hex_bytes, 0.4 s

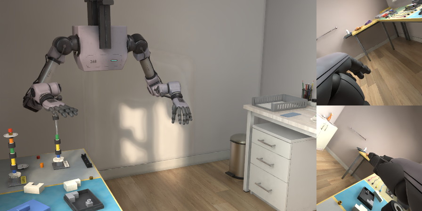R -406 424 1460, 31 89 -32, 61 -45 -65, 30, tips 56 104 74, 30 143 97, 5 153 102, -20 145 97, -44 122 85. L 106 518 1854, -7 96 -26, -38 22 90, 96, tips 15 12 123, 26 -105 124, 5 -106 125, -16 -106 122, -40 -102 103. Base. Camera 1379, 0 22 97, 100 0 0

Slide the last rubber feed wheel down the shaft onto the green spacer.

80D76E9497D38097D4B1E800800800800800800800800800800800800800800800800800800800800800000800800800800800800800800800800800800800800800800800800
